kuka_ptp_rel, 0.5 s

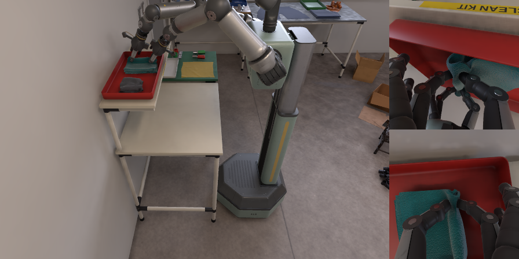R joints 116 2 -115 47 -73 9 -133, 788 -103 379, 49 -11 -86, -4 -99 11, 4, tips 0 -13 143, 23 78 145, 0 9 145, -23 77 145. L joints 140 -5 -140 90 -19 10 102, 679 -105 376, 57 -33 -75, 16 94 -29, 4, tips 0 16 142, 23 -78 145, 0 -6 147, -23 -78 145. Torso joints 767. Base. Camera 367 1243 1039, 4 -74 -67, -100 -3 -2

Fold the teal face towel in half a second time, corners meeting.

R: PTP_REL {A1 3.57, A2 -7.63, A3 -2.17, A4 -2.17, A5 -0.75, A6 -2.74, A7 -0.58}
R: GRIP(0.0)
L: PTP_REL {A1 6.52, A2 3.50, A3 0.76, A4 9.62, A5 -6.30, A6 -11.88, A7 11.82}
L: GRIP(0.0)
